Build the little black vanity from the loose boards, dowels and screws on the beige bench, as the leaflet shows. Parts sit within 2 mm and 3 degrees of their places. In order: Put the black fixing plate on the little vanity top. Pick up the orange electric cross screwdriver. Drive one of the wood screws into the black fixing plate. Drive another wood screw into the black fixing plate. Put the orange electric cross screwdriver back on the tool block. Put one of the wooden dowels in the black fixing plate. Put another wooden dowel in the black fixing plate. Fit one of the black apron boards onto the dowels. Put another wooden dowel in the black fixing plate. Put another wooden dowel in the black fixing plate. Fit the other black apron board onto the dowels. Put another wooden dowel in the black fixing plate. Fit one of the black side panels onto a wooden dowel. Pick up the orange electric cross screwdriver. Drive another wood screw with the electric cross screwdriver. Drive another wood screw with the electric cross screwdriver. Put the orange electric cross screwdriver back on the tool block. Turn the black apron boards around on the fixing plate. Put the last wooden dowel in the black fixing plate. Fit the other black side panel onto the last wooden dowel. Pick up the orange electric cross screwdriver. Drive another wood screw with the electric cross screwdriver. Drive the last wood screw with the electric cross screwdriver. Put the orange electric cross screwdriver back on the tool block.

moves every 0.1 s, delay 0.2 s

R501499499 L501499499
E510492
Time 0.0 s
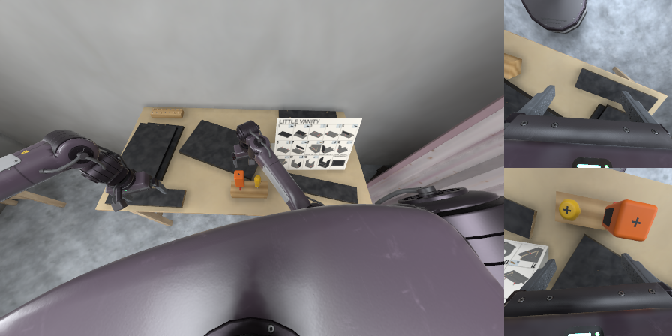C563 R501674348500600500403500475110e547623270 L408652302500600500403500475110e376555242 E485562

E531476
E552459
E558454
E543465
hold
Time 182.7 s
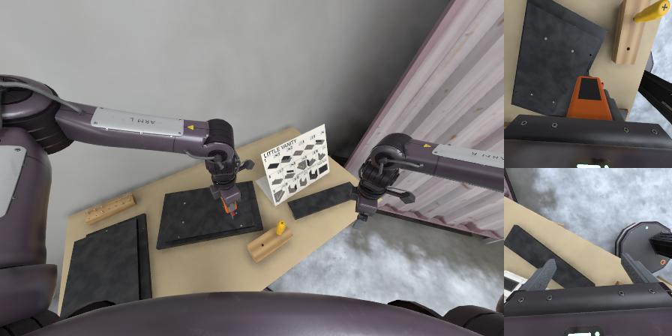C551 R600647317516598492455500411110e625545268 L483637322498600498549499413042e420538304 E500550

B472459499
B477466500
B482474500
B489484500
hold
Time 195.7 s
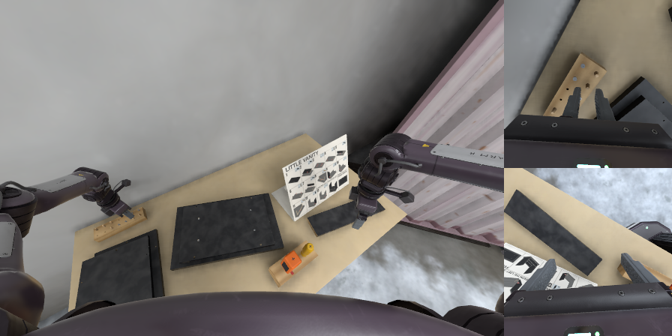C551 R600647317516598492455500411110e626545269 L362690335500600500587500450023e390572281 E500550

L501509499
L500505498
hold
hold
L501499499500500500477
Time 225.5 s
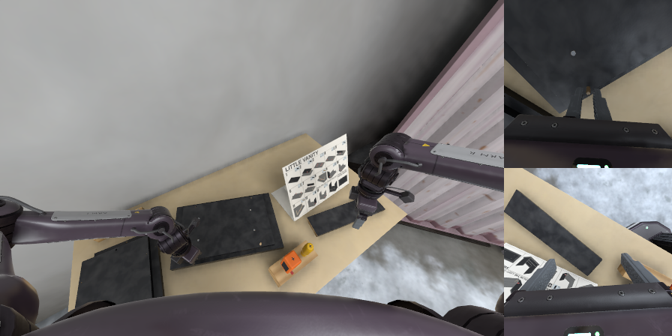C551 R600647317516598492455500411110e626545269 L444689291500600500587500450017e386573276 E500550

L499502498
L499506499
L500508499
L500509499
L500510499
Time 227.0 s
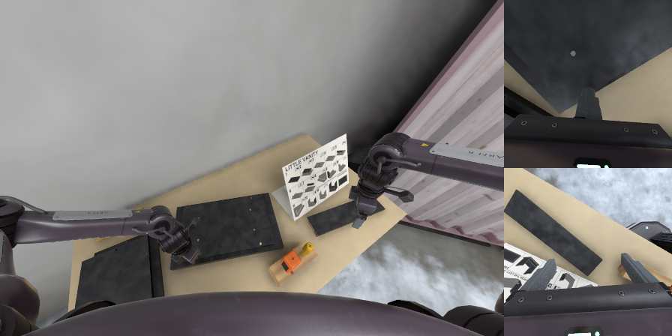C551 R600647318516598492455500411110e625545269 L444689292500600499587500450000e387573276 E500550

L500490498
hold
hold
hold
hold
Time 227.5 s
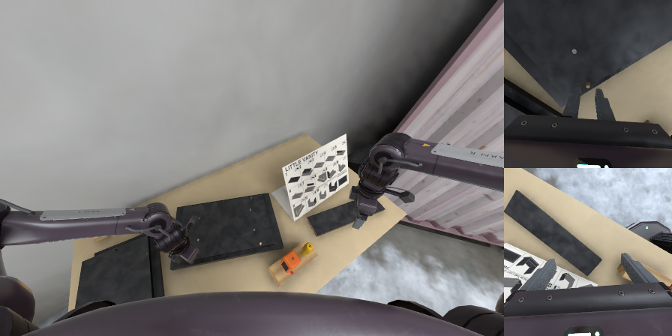C551 R600647318516598492455500411110e626545269 L444684291500600500587500450024e385571275 E500550

hold
hold
R492499498500499500500 L495495502e499495500
R482500499500497501500 L490490507e496491497
R470500499501495502500 L483483513e492486492
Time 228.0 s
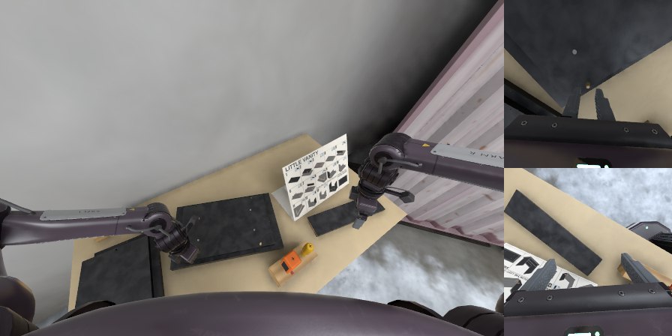C551 R600647317516598492455500411110e626545269 L444684291500600500587500450024e385571275 E500550

R459499498501493503500 L476476517
R452499498501492503500 L472472520
R449499497501491504500 L470470521
R448499497501491504500e478497527 L469469522
R449500498500491504500e474496529 L470469523
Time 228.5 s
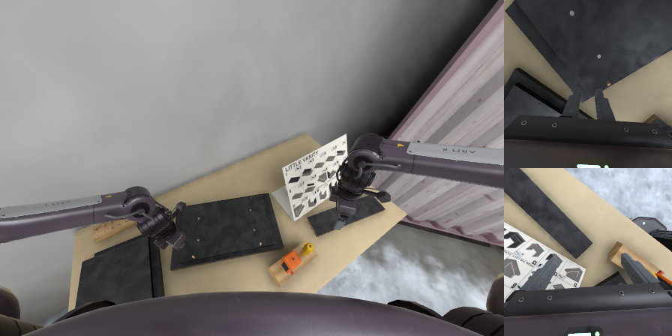C551 R580647317513599495466500406110e621544277 L432672301500600500587500450024e380563268 E500550

R448500498500491504500 L471469523
R448500498501491504500 L471469522
R449500497501491504500 L473471521
R450500497501491504500e469501523 L476474518
R452501498501492504500e468502521 L482480513
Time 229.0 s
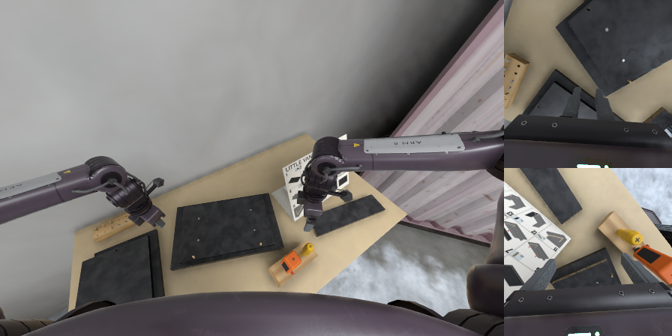C551 R551648317506600498483499401110e608544291 L416655314500600500587500450024e376557259 E500550

R455505498501493504500e468505519 L488487508
R466516498500494503500 L495494504
R478526499501496502500
R490538498501498501500 L502499499
R498545499
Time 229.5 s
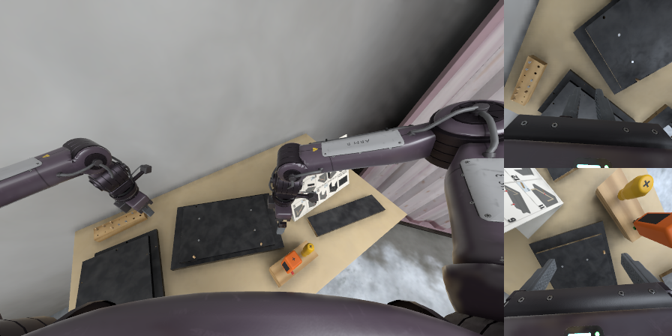C551 R527653316501600499497499400110e592547303 L409648320500600500587500450024e376555258 E500550

R501547499
R501542499e487524503
R501532498
R501520499
R501509499
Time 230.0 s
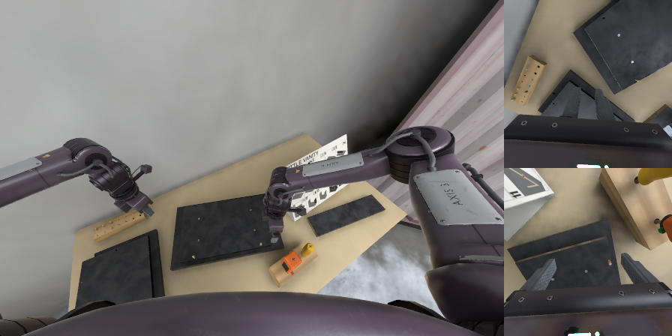C551 R525676316500600500498500400110e584561306 L409647319500600500587500450024e376555258 E500550

R502502499
hold
hold
hold
hold
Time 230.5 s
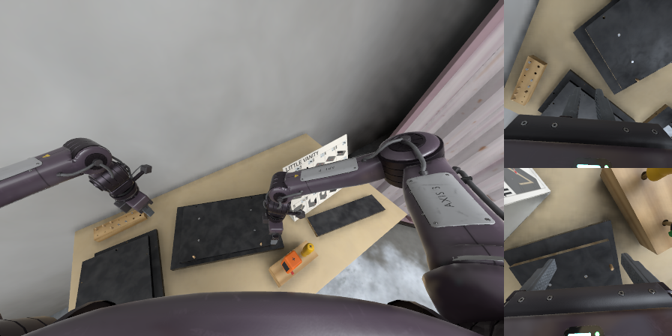C551 R525680316500600500498500400110e583564306 L409647320500600500587500450024e376555258 E500550

hold
R501499500 L502498498
hold
L502499499
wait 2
B498501501
B493504505
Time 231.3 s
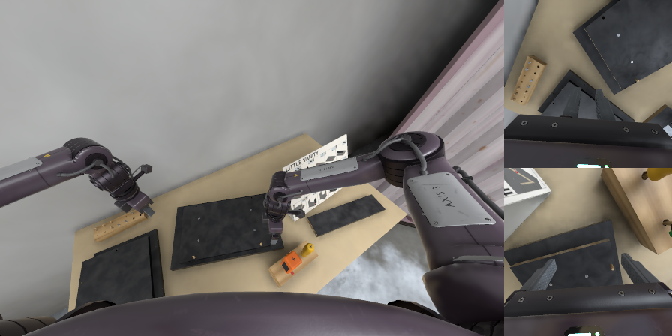C551 R525680316500600500498500400110e583564306 L409647319500600500587500450024e376555258 E500550

B486509511
B478514518
B470519523
B464522527
R499499498 B459525532
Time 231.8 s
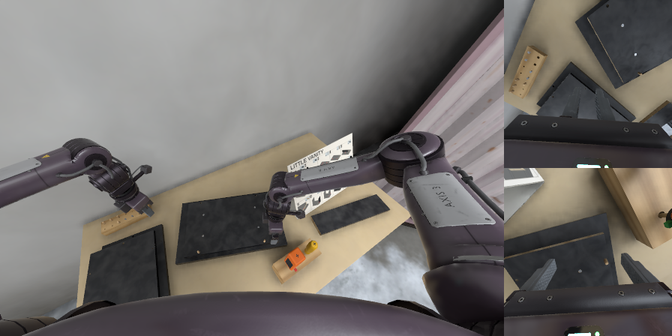C551 R525680315500600500498500400110e582564304 L409647318499600500587501450024e374555256 E500550

B453528536
B449530539
B446532541
B444533543
B441534545
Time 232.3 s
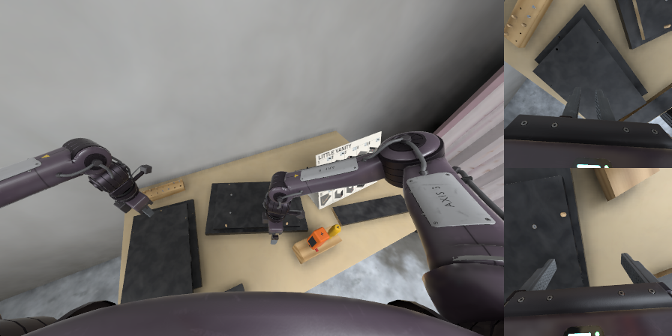C551 R525680316500600500498500400110e583564305 L409647319500600500587500450024e376555257 E500550

B441534545
B442534545
B444533543
B446532541
B450530538
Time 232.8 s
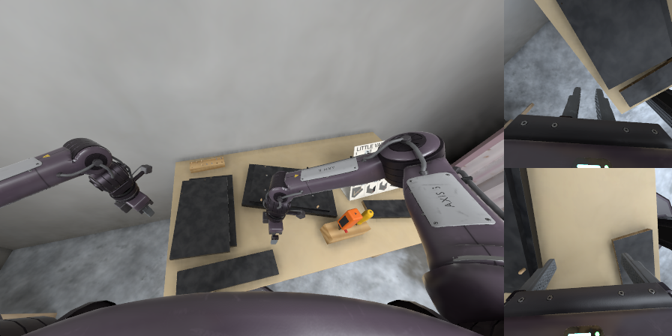C551 R526680316500600500498500400110e584564306 L410647319500600500587500450024e376555258 E500550

B454527536
B460524532
B466521526
B473517521
B479513516
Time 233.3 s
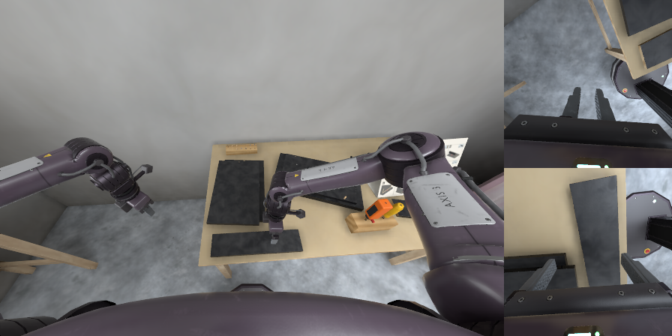C551 R526680317500600500498500400110e584564306 L410647320500600500587500450024e377555259 E500550

B487508511
B494504504
hold
hold
hold
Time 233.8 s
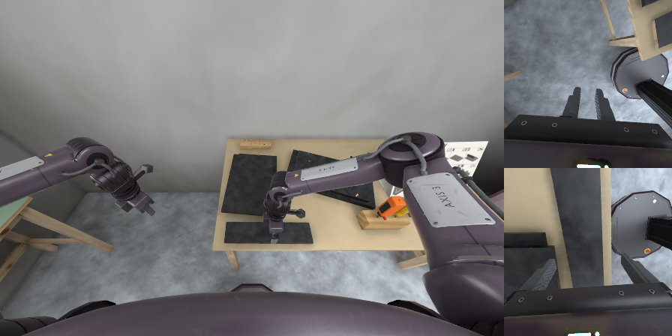C551 R526680317500600500498500400110e584564307 L410647320500600500587500450024e377555260 E500550

hold
hold
hold
hold
hold
